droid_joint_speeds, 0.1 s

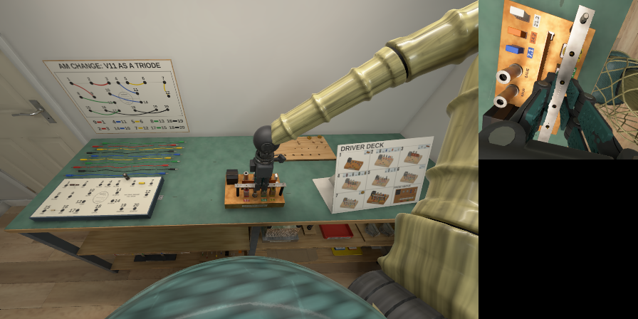R joints 138 37 31 135 -77 -49 -7, 518 -181 126, 0 -1 -100, -99 17 0, 17. Torso joints 649. Base. Camera 130 -16 680, 69 -13 -71, -19 -98 0

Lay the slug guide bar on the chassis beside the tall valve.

[0.00, 0.04, 0.00, 0.01, -0.01, 0.04, -0.03, 0.71, -0.001, 0.000, 0.000, 0.00]
